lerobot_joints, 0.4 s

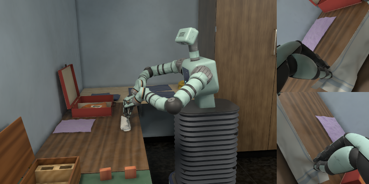R joints 76 49 -75 110 55 -71 90, 534 -57 90, 10 4 -99, 93 36 11, 0, tips 12 36 105, 19 41 105, 4 40 105. L joints 55 51 -52 114 56 -78 73, 533 120 92, 11 -4 -99, -93 35 -11, 0, tips 12 -35 106, 17 -43 106, 3 -40 105. Torso joints 207. Base. Camera 536 1691 625, -5 -97 -23, -100 6 -3
{"right_j1.pos": 75.6, "right_j2.pos": 48.6, "right_j3.pos": -75.5, "right_j4.pos": 109.9, "right_j5.pos": 54.5, "right_j6.pos": -71.4, "right_j7.pos": 89.6, "right_grip.pos": 0, "right_thumb_x.pos": 12.2, "right_thumb_y.pos": 35.5, "right_thumb_z.pos": 104.6, "right_index_x.pos": 19.1, "right_index_y.pos": 41.4, "right_index_z.pos": 105.3, "right_middle_x.pos": 3.6, "right_middle_y.pos": 40.1, "right_middle_z.pos": 105.4, "left_j1.pos": 55.0, "left_j2.pos": 51.5, "left_j3.pos": -51.6, "left_j4.pos": 113.9, "left_j5.pos": 56.0, "left_j6.pos": -77.7, "left_j7.pos": 72.9, "left_grip.pos": 0, "left_thumb_x.pos": 11.8, "left_thumb_y.pos": -35.2, "left_thumb_z.pos": 105.6, "left_index_x.pos": 17.0, "left_index_y.pos": -43.2, "left_index_z.pos": 105.8, "left_middle_x.pos": 3.3, "left_middle_y.pos": -40.0, "left_middle_z.pos": 105.4, "t1.pos": 206.7, "forward.pos": 0.0, "left.pos": 0.0, "turn_left.pos": 0.0}

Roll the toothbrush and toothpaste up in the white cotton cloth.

{"right_j1.pos": 81.5, "right_j2.pos": 44.8, "right_j3.pos": -77.1, "right_j4.pos": 97.2, "right_j5.pos": 73.2, "right_j6.pos": -69.8, "right_j7.pos": 76.0, "right_grip.pos": 0, "right_thumb_x.pos": 14.4, "right_thumb_y.pos": 53.4, "right_thumb_z.pos": 97.1, "right_index_x.pos": 16.0, "right_index_y.pos": 28.4, "right_index_z.pos": 99.3, "right_middle_x.pos": 3.9, "right_middle_y.pos": 34.5, "right_middle_z.pos": 102.3, "left_j1.pos": 62.9, "left_j2.pos": 48.2, "left_j3.pos": -54.1, "left_j4.pos": 101.8, "left_j5.pos": 71.9, "left_j6.pos": -81.8, "left_j7.pos": 65.7, "left_grip.pos": 0, "left_thumb_x.pos": 14.7, "left_thumb_y.pos": -56.9, "left_thumb_z.pos": 97.0, "left_index_x.pos": 16.3, "left_index_y.pos": -27.4, "left_index_z.pos": 98.8, "left_middle_x.pos": 3.5, "left_middle_y.pos": -34.2, "left_middle_z.pos": 101.7, "t1.pos": 206.7, "forward.pos": -0.1, "left.pos": 0.0, "turn_left.pos": 0.0}
